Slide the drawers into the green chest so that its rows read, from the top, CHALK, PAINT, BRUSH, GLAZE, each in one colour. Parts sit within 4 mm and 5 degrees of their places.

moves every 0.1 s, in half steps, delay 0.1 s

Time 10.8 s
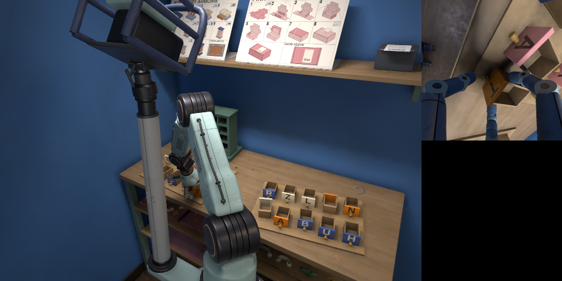C527 R471703518519595525559469574055t500467647i532518647m468518647e482576454

Rt500512500
Rt500512500
Rt500512500
Rt500503499i497498499m503498499
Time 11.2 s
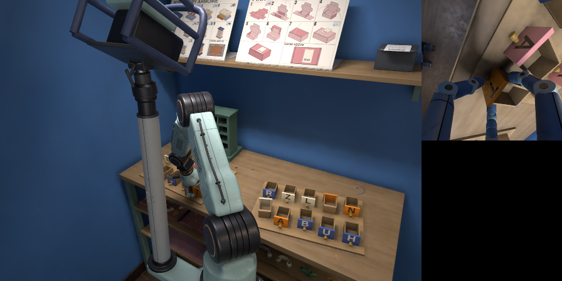C527 R471703518519595525559469574048t500481647i533519647m467519647e482576454

Rt500502497i490494497m510494497
Rt500506494i483490494m517490494
Rt500511494i478488492m522488492
hold
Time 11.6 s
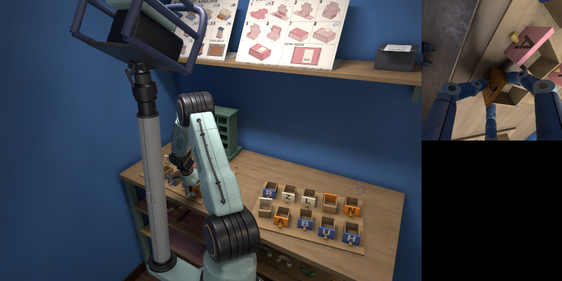C527 R471703518519595525559469574038t500487643i531514646m469514646e482576454

Rt500505498m521493493
Rt500504498
Ri479494493
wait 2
R500486500
R500468500
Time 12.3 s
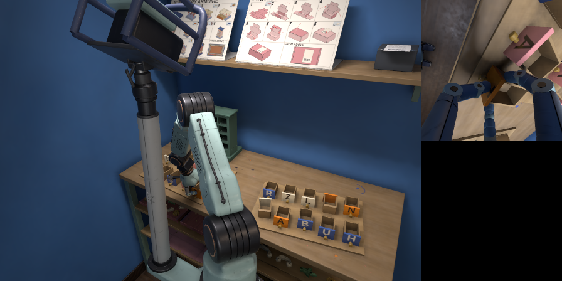C527 R471702518519595525559469574035t500490642i531512645m469512645e482575453

R494440499
R484418499m522494493
R469420498
R458434496
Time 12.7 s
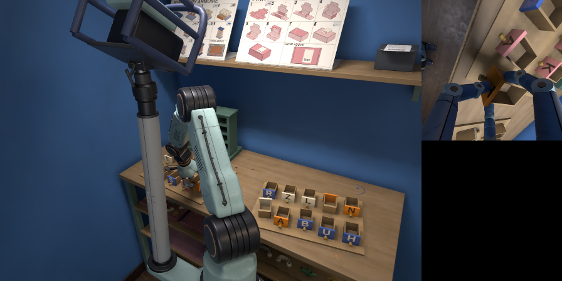C527 R468687518519595525559469574035t500490642i531512645m469512645e483568446

R462456498i478494493
R474476499
R487490499
hold
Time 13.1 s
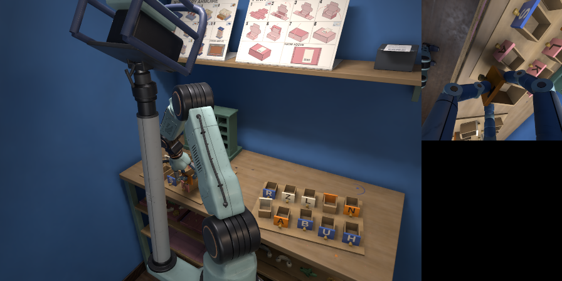C527 R462681517519595525559469574035t500490642i531512646m469512646e481566443

Rm522495493
Ri478495493
hold
B500503500
B500507500
B500512500
B500516500
